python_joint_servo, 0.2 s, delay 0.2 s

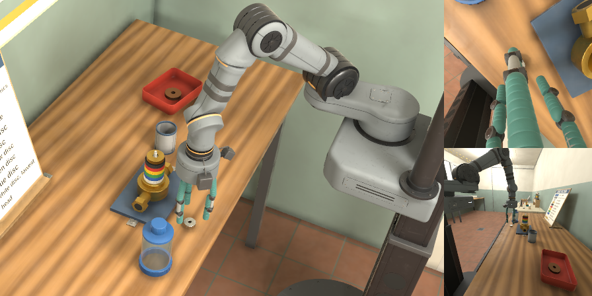R joints -8 -44 46 115 -6 22 -53, 425 290 55, 0 0 -100, 99 16 0, 61. Torso joints 826. Camera 17 1475 1394, 21 -71 -67, -92 -38 12
arm.servo_j([-0.142, -0.766, 0.796, 2.011, -0.102, 0.385, -0.919])
arm.gripper.move(0.061)
torso.move(0.826)

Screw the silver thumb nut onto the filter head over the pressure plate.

arm.servo_j([-0.127, -0.789, 0.898, 1.984, -0.082, 0.300, -1.090])
arm.gripper.move(0.048)
